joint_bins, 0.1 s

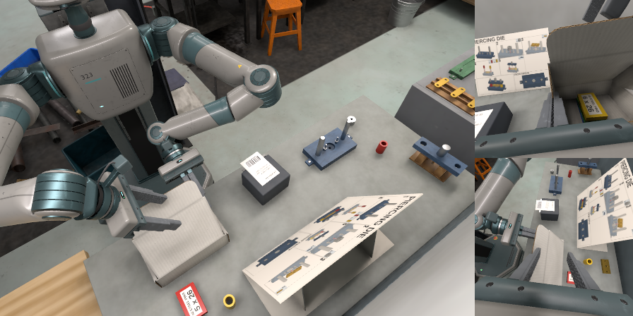R joints 97 24 -70 76 -71 89 -34, 683 -24 268, -1 50 -86, 100 2 0, 68. L joints 92 23 -108 131 -162 105 113, 642 76 113, 92 6 -39, 6 -100 0, 2. Torso joints 645. Base. Camera 1036 -3 905, -51 25 -82, 51 86 -5

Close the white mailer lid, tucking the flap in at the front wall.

126 130 128 135 128 126 131 136 128 128 128 128 128 128 128 0 128 128 128 128
